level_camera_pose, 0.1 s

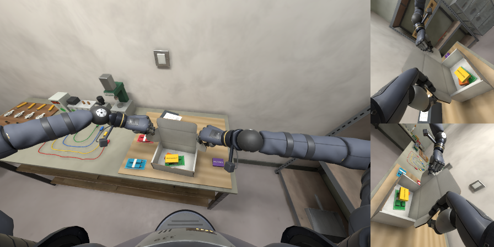R 80 490 308, -14 95 30, -86 -26 44, 0, tips 11 35 124, 16 56 124, 6 44 65, -10 41 58, -21 40 52. L -170 490 362, 24 93 27, -97 24 6, 0, tips 11 -35 123, 16 -55 124, 7 -43 68, -10 -40 60, -21 -40 54. Base. Head 0 49. Camera 683, 0 75 66, 100 0 0
R520622327486595530414474544000t500500500i500500500m500500500r500500500l500500500 L458622340524593527403524506000t500500500i500500500m500500500r500500500l500500500 B500500500 E500500

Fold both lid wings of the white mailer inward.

R518623326486595529423471556001t504500500i499502500m500500503r499501501l500500502 L458623339523594527404525492000t504490497i501508497m500500498r500500499l500501499 E501500
